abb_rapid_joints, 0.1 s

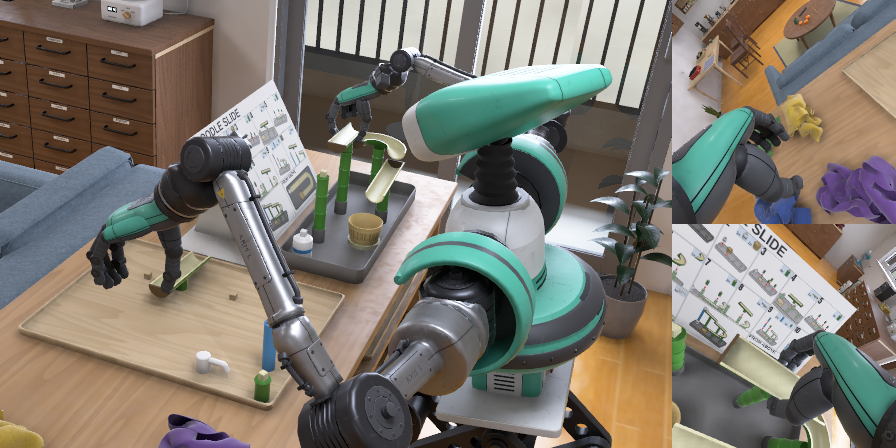R joints 82 98 -64 89 101 -61 -10, 469 -573 208, 3 3 -100, 100 1 3, 37, tips 14 18 124, 24 70 125, 6 71 126, -10 43 56, -22 41 51. L joints 88 84 -35 111 88 -98 25, 433 388 370, 0 -1 -100, -100 -1 0, 50, tips 15 -14 124, 21 -79 126, 4 -80 125, -12 -80 122, -27 -82 109. Torso joints 214. Base. Camera -63 1220 975, 25 -84 -47, -94 -33 9
T_ROB_R: MoveAbsJ [81.8,98.4,-63.9,88.6,100.5,-61.2,-10.3], vmax, fine, tool0;
T_ROB_R: g_MoveTo 37.4;
T_ROB_R: Set_thumb [14.5,18.3,124.2];
T_ROB_R: Set_index [23.9,70.4,125.4];
T_ROB_R: Set_middle [6.2,71.0,125.7];
T_ROB_R: Set_ring [-9.8,43.1,56.2];
T_ROB_R: Set_little [-21.6,41.4,50.7];
T_ROB_L: MoveAbsJ [88.1,84.0,-35.3,110.6,88.1,-97.7,24.8], vmax, fine, tool0;
T_ROB_L: g_MoveTo 50.4;
T_ROB_L: Set_thumb [15.3,-14.1,124.3];
T_ROB_L: Set_index [20.9,-79.2,125.6];
T_ROB_L: Set_middle [4.1,-79.6,125.1];
T_ROB_L: Set_ring [-12.4,-80.3,121.6];
T_ROB_L: Set_little [-27.5,-82.0,109.3];
Set_torso [214.3];
Set_base [0.0,0.0,0.0];

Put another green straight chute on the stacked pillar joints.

T_ROB_R: MoveAbsJ [81.9,98.3,-63.8,88.5,100.5,-61.3,-10.3], vmax, fine, tool0;
T_ROB_R: g_MoveTo 41.6;
T_ROB_R: Set_thumb [14.5,15.3,124.2];
T_ROB_R: Set_index [23.9,75.0,125.4];
T_ROB_R: Set_middle [6.2,75.6,125.7];
T_ROB_R: Set_ring [-9.9,43.3,56.1];
T_ROB_R: Set_little [-21.2,41.4,50.7];
T_ROB_L: g_MoveTo 50.5;
T_ROB_L: Set_thumb [15.2,-13.3,124.4];
T_ROB_L: Set_index [20.9,-79.1,125.6];
T_ROB_L: Set_middle [4.1,-79.7,125.3];
T_ROB_L: Set_ring [-12.4,-80.4,121.6];
Set_base [0.0,-0.1,0.0];
